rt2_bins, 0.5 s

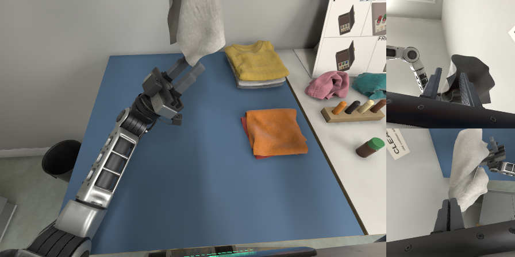R 478 -29 604, 43 34 -84, -89 1 -45, 2. L 451 -38 299, 23 -75 61, 96 29 0, 34. Base. Head -5 55. Camera 112 -7 545, 57 -5 -82, -9 -100 0

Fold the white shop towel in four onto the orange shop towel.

0 128 128 128 128 128 128 249 128 128 128 128 128 130 201 128 128 128 128 128
